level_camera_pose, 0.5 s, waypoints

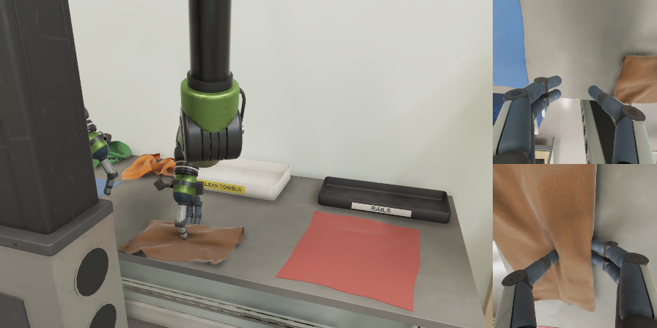R -153 545 928, 0 100 1, 20 -1 98, 44, tips 0 -31 145, 12 30 146, -12 31 146. L -393 454 978, 1 100 0, 94 -1 -33, 40, tips 0 29 145, 12 -28 146, -12 -28 147. Base. Camera 566, 0 37 93, 100 0 0
R462636482500600501520499598044t500500500i500500500m500500500 L402613495501600500594499467040t500500500i500500500m500500500 B500500500

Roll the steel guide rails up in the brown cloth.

R462632482501600503520497598000t500535488i500471492m500471492 L402613494501600500594499467040t500499500i500501500m500501500
